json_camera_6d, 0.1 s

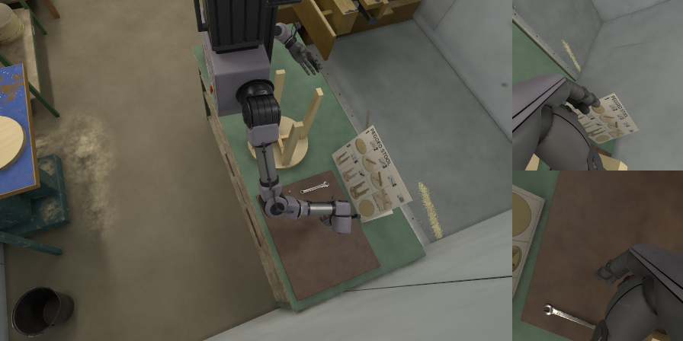R 365 175 1442, -2 -63 77, 6 77 63, 96, tips 15 -11 123, 25 101 126, 5 106 125, -16 105 122, -40 102 103. L 267 -503 1428, 35 83 -42, -68 -8 -73, 96, tips 15 10 123, 26 -104 125, 5 -106 125, -16 -105 122, -40 -102 103. Base. Camera 2409, 5 -40 -92
{"right": {"position": [0.365, 0.175, 1.442], "rotation": [0.998, -0.061, -0.023, 0.062, 0.770, 0.635], "gripper": 0.096, "thumb": [0.015, -0.011, 0.123], "index": [0.025, 0.101, 0.126], "middle": [0.005, 0.106, 0.125], "ring": [-0.016, 0.105, 0.122], "little": [-0.040, 0.102, 0.103]}, "left": {"position": [0.267, -0.503, 1.428], "rotation": [0.646, -0.544, -0.535, -0.676, -0.084, -0.732], "gripper": 0.096, "thumb": [0.015, 0.010, 0.123], "index": [0.026, -0.104, 0.125], "middle": [0.005, -0.106, 0.125], "ring": [-0.016, -0.105, 0.122], "little": [-0.040, -0.102, 0.103]}, "base": [0.000, 0.000, 0.000]}

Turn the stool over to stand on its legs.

{"right": {"position": [0.329, 0.136, 1.465], "rotation": [0.978, 0.151, 0.141, -0.206, 0.703, 0.680], "gripper": 0.084, "thumb": [0.015, -0.002, 0.125], "index": [0.024, 0.094, 0.126], "middle": [0.005, 0.096, 0.125], "ring": [-0.015, 0.096, 0.122], "little": [-0.039, 0.096, 0.106]}, "left": {"position": [0.243, -0.495, 1.472], "rotation": [0.792, -0.529, -0.306, -0.449, -0.165, -0.878], "gripper": 0.083, "thumb": [0.014, 0.002, 0.124], "index": [0.025, -0.093, 0.126], "middle": [0.005, -0.097, 0.125], "ring": [-0.015, -0.096, 0.122], "little": [-0.038, -0.095, 0.107]}, "base": [0.000, 0.000, 0.000]}
